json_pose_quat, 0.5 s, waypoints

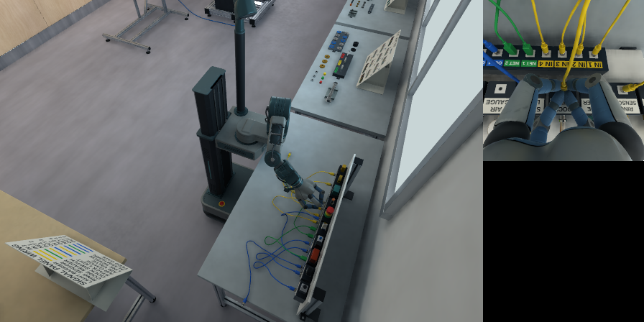R 555 -294 162, 74 1 -67, 47 71 52, 7, tips 0 -17 155, 19 0 156, 0 9 152, -8 0 152. Base. Camera 497 -1027 1385, -25 54 -81, 91 41 -1
{"arm": {"position": [0.555, -0.294, 0.162], "rotation": [0.375, 0.344, 0.846, 0.156], "gripper": 0.007, "thumb": [0.000, -0.017, 0.155], "index": [0.019, 0.000, 0.156], "middle": [0.000, 0.009, 0.152], "ring": [-0.008, 0.000, 0.152]}, "base": [0.000, 0.000, 0.000]}

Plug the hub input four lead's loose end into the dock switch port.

{"arm": {"position": [0.558, -0.295, 0.161], "gripper": 0.000, "thumb": [0.000, 0.010, 0.138], "index": [-0.023, 0.000, 0.124], "middle": [0.000, -0.021, 0.127], "ring": [0.022, 0.000, 0.126]}}
